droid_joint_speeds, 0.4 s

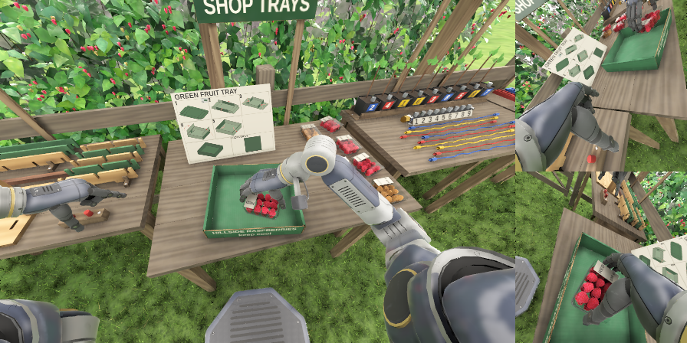R joints 41 53 -66 116 70 -88 -12, 383 -51 122, 0 -1 -100, 31 95 0, 96, tips 16 -15 122, 21 111 120, 4 108 125, -13 108 121, -29 104 102. L joints 104 84 -83 100 121 -69 -54, 377 388 163, 10 -10 -99, -70 70 -14, 72, tips 15 12 123, 15 -105 124, 6 -44 75, -10 -40 67, -22 -39 60. Torso joints 521. Base. Head -6 49. Camera 110 -7 579, 66 -7 -75, -10 -100 0

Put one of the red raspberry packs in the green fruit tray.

[-0.78, 0.21, 0.04, -0.44, 0.13, 0.14, -0.21, 0.02, 0.000, 0.000, 0.000, 0.000, 0.000, 0.000, 0.000, 0.000, 0.000, 0.000, 0.000, 0.000, 0.000, 0.000, 0.000, 0.00, 0.00, 0.00, 0.00, 0.00, 0.00, 0.00, 0.25, 0.000, 0.000, 0.000, 0.000, 0.000, 0.000, 0.000, 0.000, 0.000, 0.000, 0.000, 0.000, 0.000, 0.000, 0.000, 0.000, 0.000, 0.000, 0.000, 0.00, 0.00]
